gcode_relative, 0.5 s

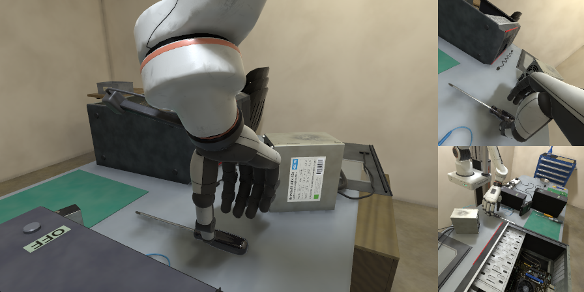R 280 501 57, 0 7 -100, 100 4 1, 60, tips 21 26 176, 30 107 178, 6 107 178, -18 108 173, -39 112 155. Camera -50 318 314, 82 46 -33, 49 -87 -1

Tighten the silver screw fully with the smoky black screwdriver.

G91 G1 X-1.1 Y1.0 Z-24.2 A0.0 B0.0 C0.0 S46.1
M100 (thumb) 0.2 3.0 0.1
M100 (index) 0.0 -4.6 0.0
M100 (middle) 0.1 -5.5 0.0
M100 (ring) 0.0 -5.8 0.0
M100 (little) -0.1 -6.8 0.0
